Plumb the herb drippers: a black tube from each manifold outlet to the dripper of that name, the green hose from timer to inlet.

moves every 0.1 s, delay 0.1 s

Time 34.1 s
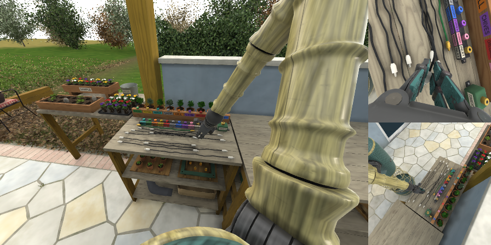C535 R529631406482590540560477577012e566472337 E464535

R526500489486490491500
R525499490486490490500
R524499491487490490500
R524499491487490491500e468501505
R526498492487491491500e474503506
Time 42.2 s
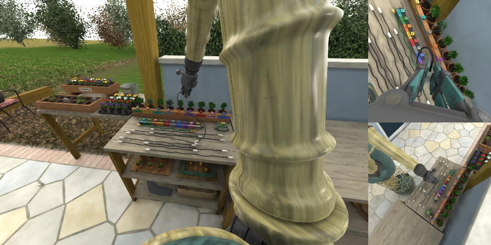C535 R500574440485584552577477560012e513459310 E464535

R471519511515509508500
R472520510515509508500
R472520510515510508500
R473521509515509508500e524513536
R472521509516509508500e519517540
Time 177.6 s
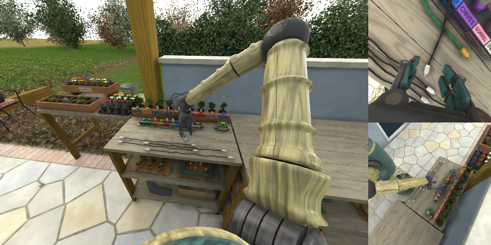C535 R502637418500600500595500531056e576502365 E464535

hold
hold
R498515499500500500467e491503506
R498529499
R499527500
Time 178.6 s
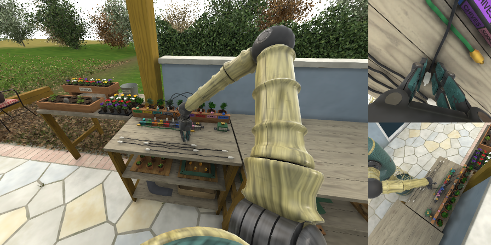C535 R502648419500600500595500531023e572506370 E464535

hold
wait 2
R500501500
hold
hold
R498485501503503500500
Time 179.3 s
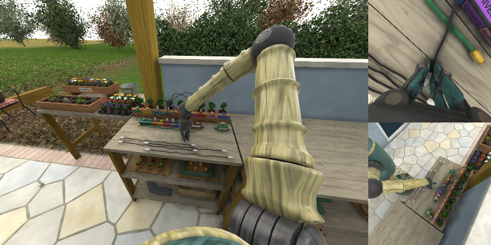C535 R502648419500600500595500531012e571506369 E464535

R495471502507506500500
R488467503511508500500
R480475506513510500500
R472484510514511500500
R469491512515511499500e438477487
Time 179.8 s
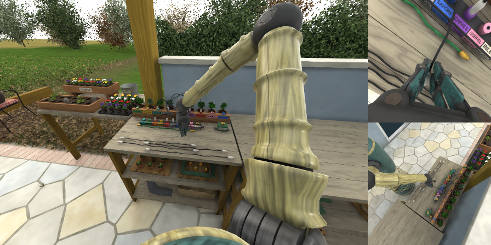C535 R496636421500599515598497519012e562493362 E464535

R466494511516511499500e442487491
R465494511516511499500e445493493
R465495512516510498500e442496492
R463495513516509498500e431497486
R462494513517509498500e423499481
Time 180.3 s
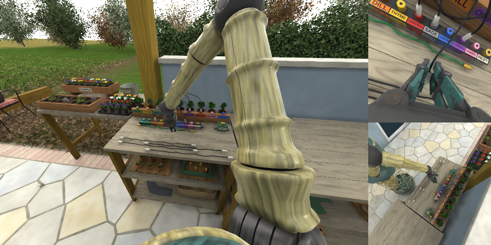C535 R478632427509590542600492496012e530485356 E464535

R461493513518508497500e424504479
R460493514518506496500e427509479
R460494515518505496500e432515480
R459493514518504497500e436519480
R458493514519503497500
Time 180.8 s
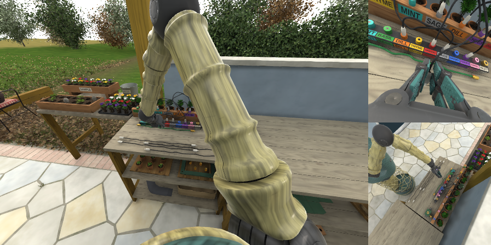C535 R454628436522569569597490479012e484491344 E464535

R458492515519501496500
R458493515519500496500
R458493514519498497500e461530492
R458492514519497498500e474530503
R459492515519496499500e485530513
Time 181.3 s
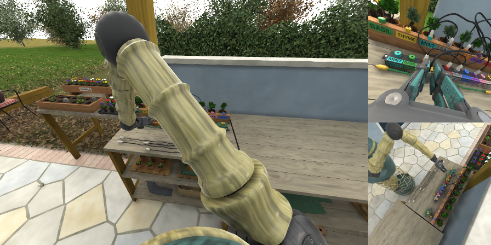C535 R431624444526540588597492475012e461506339 E464535

R461493517519495499500e490532518
R466495521519494499500e490535518
R472496527518494499500e494537521
R483499535515494500500e502535526
R495501539511495501500e504531524
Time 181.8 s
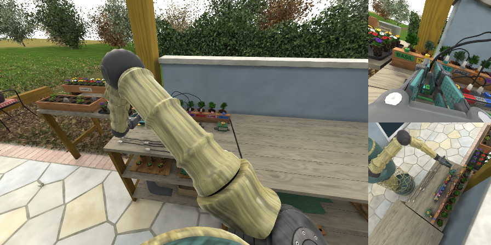C535 R413621454519511598598498482012e456521347 E464535

R502501529507497500500
R503500515
R503498506
hold
hold
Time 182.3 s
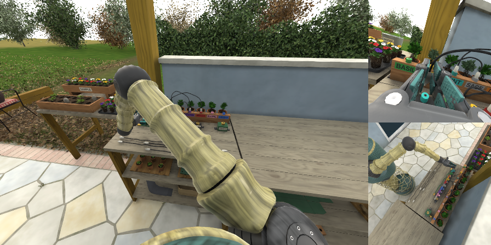C535 R411622467514499599599500486012e458531354 E464535

hold
hold
hold
R500500500
hold
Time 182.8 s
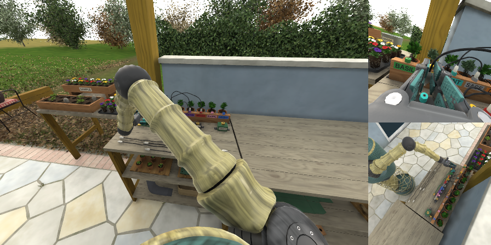C535 R411622467514500599599500486012e458531354 E464535

R502507499
R506521497
R507527499
R504519504
R502509506
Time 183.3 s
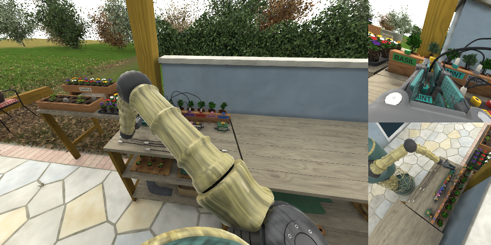C535 R413630466514500599599500486012e457535355 E464535

R503503504
R503502503
R499502504499500500500
R498505503
R499509500
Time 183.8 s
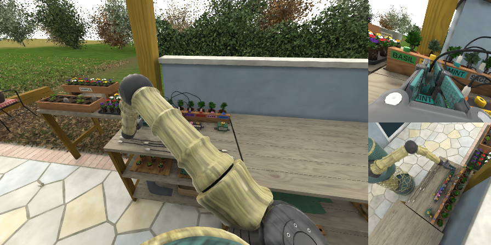C535 R414632469514500599599499486012e457538358 E464535

R500513500
R500517500499500500500e496511501
R500519500499500500500e495511500
R500518499501500500500
R500514499499500500500
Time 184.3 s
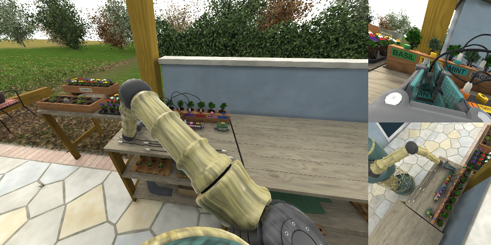C535 R414635469515496599599500485012e455543358 E464535

R500514501492499501500
R500510502490499501500
R500503501496500500500
R500500500500500499500
R499499499501500500500
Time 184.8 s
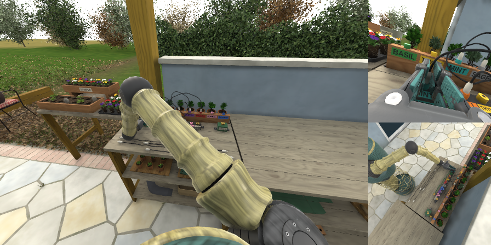C535 R414635469514501599599500486012e457540358 E464535

hold
R500499500500500500500
hold
hold
R500499500500500500513
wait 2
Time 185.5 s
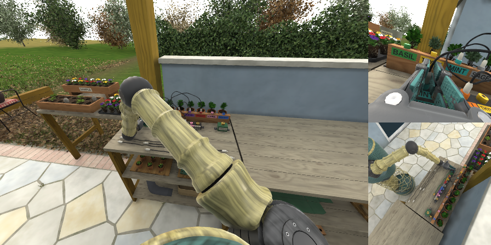C535 R414635469514500599599500486014e457540358 E464535

hold
R500500498500500500531
R498498487500501501500
R496495473499503501500
R496493473498508503500
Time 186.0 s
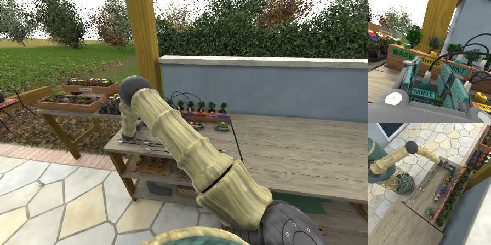C535 R414634466515500599599501485057e457539357 E464535

R498493482496514506500
R500495490495517508500
R500495492496517508500e501503501
R500494492496516508500e499504501
R500493492496516508500
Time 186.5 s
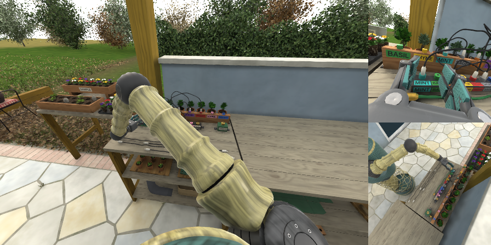C535 R413631456540511591591511459056e456537355 E464535

R500493493497516508500
R500494493497516509500
R500494492497516509500
R499493492497516509500
R499494492498516509500
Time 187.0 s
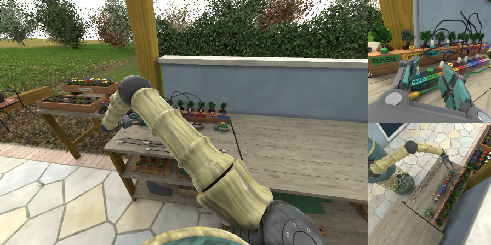C535 R413627453561524576573520435056e457540358 E464535

R498494491498516509500
R498495490498515510500
R497495490499515511500
R496497489499515511500
R495499489498515511500
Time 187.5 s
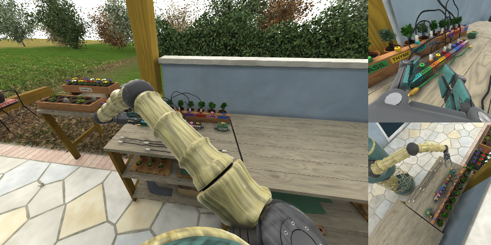C535 R411624447575542552543530415056e458545360 E464535

R494500489499514511500
R493501488499514512500
R492502488499513513500
R492503488500512513500
R491505488500512514500
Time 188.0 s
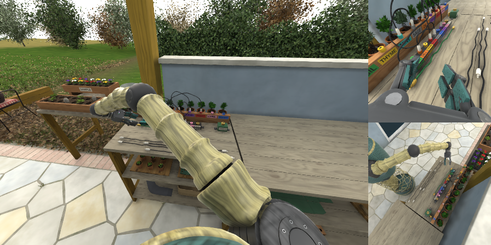C535 R407625440574560531512534407056e460547363 E464535

R490506488499511515500
R489506488499509516500
R489506487499508517500
R491505489499506514500e509482500
R493505492499503511500e499477490
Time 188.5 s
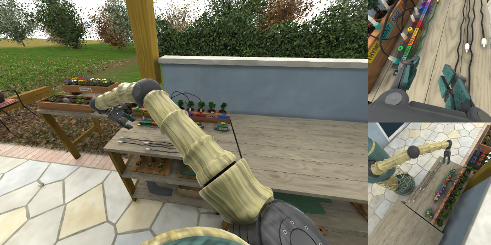C535 R402628434559578519486533407056e466544366 E464535

R493503493499501510500e497476488
R494502493499501509500e498478489
R495503494498501509500e501483493
R495503495498500510500e506484497
R495503494498500510500e508485499
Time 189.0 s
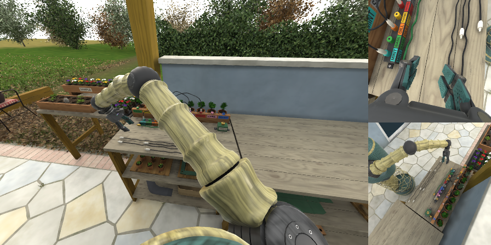C535 R398631430543589515477527407056e466530361 E464535

R495502494498500509500e510487501
R495503494498499509500e512490504
R495503495497498509500e514492506
R495503495497498509500
R496503495497498509500
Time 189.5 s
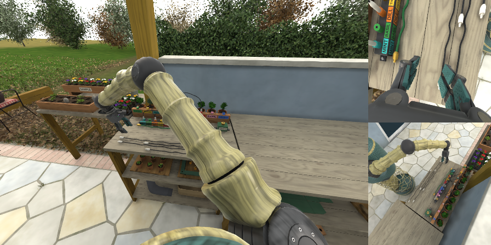C535 R395632427526596512474518405056e472525362 E464535

R496503495497498508500
R496502495496498508500
R495502495496497508500
R496503495496497508500
R492505491495497509500
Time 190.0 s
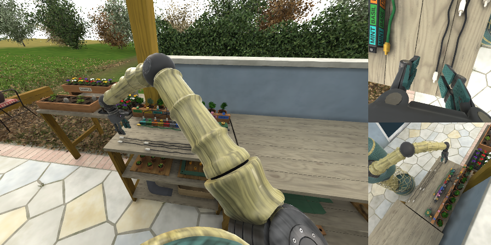C535 R393634425512599507476510403056e479524366 E464535

R489508487494496509500
R491506490496497506500
R497503496
hold
hold
